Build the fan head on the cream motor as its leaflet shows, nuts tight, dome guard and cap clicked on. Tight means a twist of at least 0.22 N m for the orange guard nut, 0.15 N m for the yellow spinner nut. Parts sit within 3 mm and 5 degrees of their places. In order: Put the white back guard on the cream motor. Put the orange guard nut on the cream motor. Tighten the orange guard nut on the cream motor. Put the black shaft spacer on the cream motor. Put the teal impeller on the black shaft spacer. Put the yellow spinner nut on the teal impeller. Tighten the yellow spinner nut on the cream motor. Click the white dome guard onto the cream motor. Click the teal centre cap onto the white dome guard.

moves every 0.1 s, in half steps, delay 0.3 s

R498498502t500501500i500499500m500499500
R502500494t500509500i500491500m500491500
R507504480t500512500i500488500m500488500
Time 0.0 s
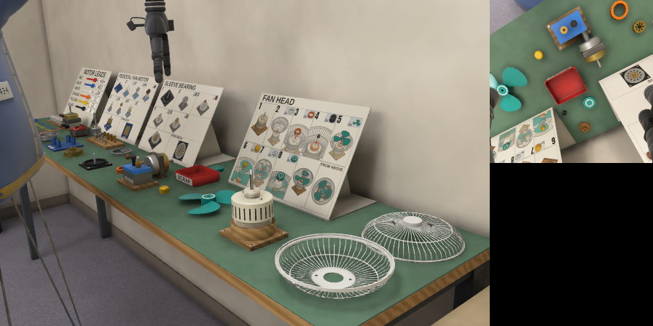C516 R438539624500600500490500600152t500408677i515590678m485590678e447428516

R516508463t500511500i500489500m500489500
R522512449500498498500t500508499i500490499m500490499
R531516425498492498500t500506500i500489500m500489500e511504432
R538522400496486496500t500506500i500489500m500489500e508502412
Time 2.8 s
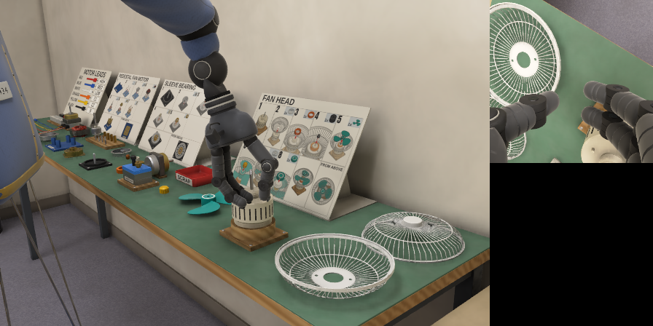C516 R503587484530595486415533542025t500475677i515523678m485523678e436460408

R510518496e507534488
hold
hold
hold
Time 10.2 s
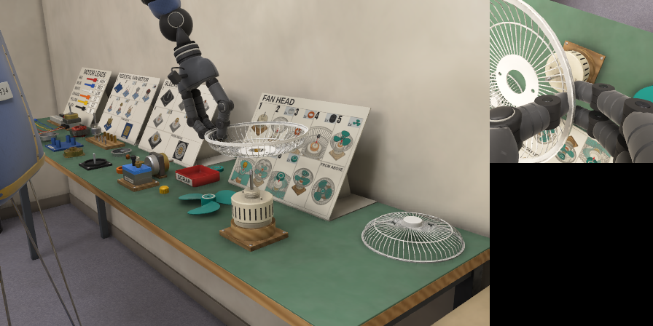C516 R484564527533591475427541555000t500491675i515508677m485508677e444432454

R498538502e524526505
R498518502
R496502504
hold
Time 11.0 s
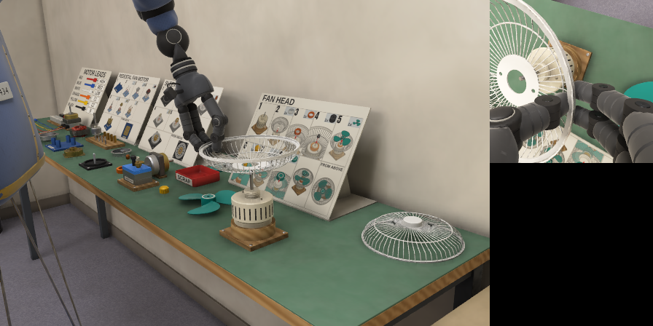C516 R481573531532591475428541556000t500491675i515508677m485508677e446429467

R498498502
R498498502
hold
hold
R498514498500500500500
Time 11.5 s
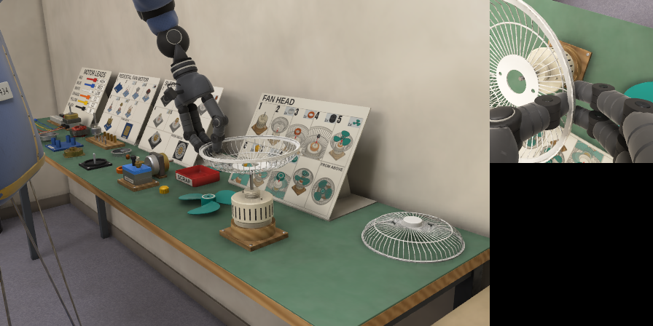C516 R481573531532591475428541556000t500491675i515508677m485508677e447429467

R498530496502500502500
R498542496
R500542498
R498534502e522526505
R498524502e516518505
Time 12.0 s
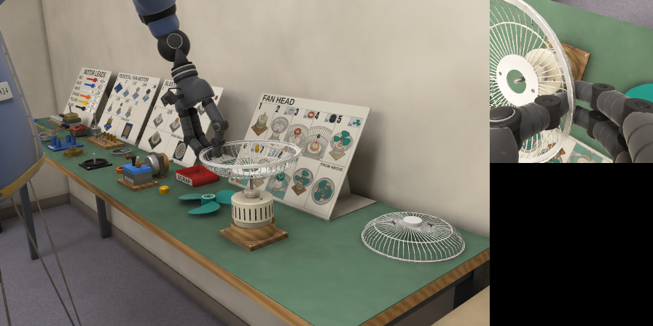C516 R481577530531592476428540557000t500491675i515508677m485508677e449432466

R496518502e512514503
R496516502e512516501
R498516502e512516501
R498516502e512514503
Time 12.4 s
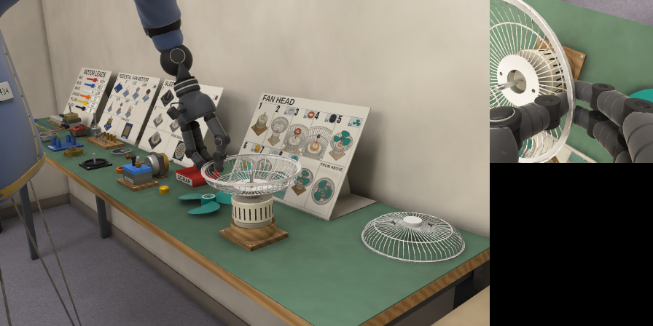C516 R481585530531592476428539557000t500491675i515508677m485508677e453437467

R498516502e512514503
R498514504e512514503
Re506510498
R498500502
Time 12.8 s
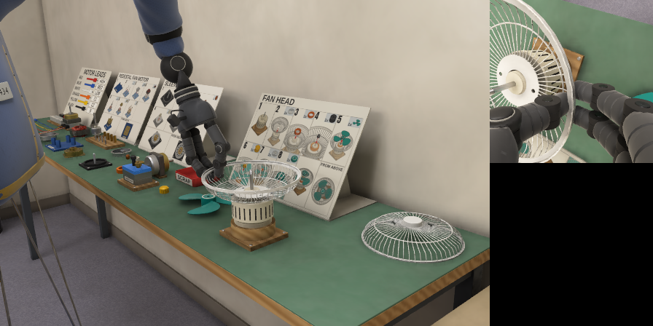C516 R481589530531592476428539557000t500491675i515508677m485508677e455440468

hold
hold
R498498502500500500500t500516492i500487494m500487494
Rt500499500i500499500m500499500
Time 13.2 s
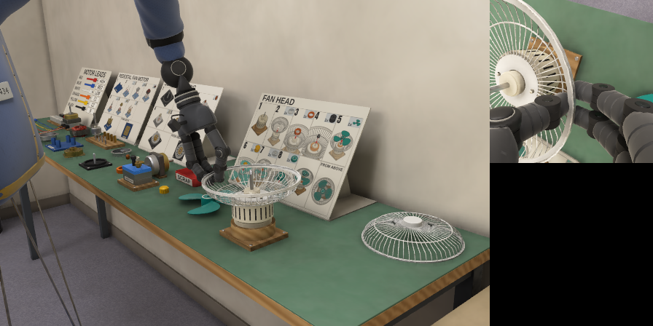C516 R481591530531592476428539557000t500491675i515508677m485508677e456441469

Rt500499500i500501500m500501500
R498496502t500498500i500503500m500503500
Rt500497500i500504500m500504500
Rt500492500i500509500m500509500
Rt500487500i500511500m500511500
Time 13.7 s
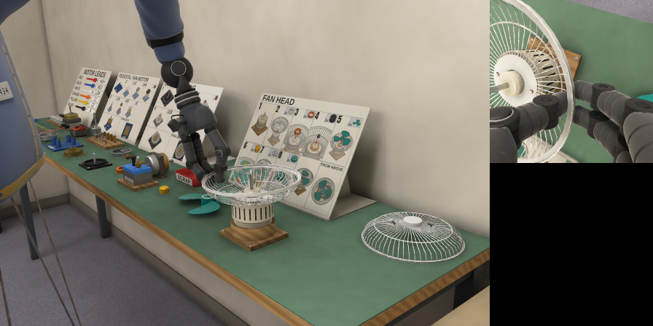C516 R481591530531592476428539557000t500488676i515509678m485509678e456441469

Rt500491500m500510500
Ri500506501m500506501
hold
hold
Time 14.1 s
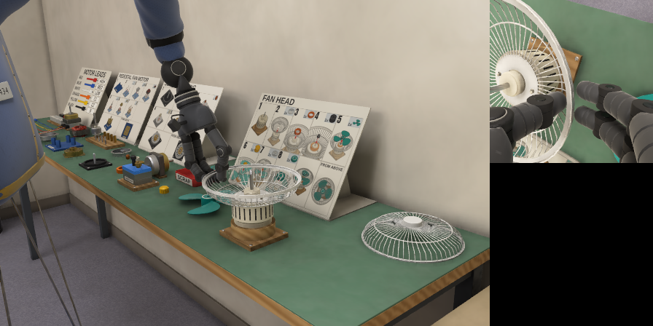C516 R481591530531592476428539557013t500481676i515517677m485516677e456441469

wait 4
R496496502
hold
hold
hold
R492474508
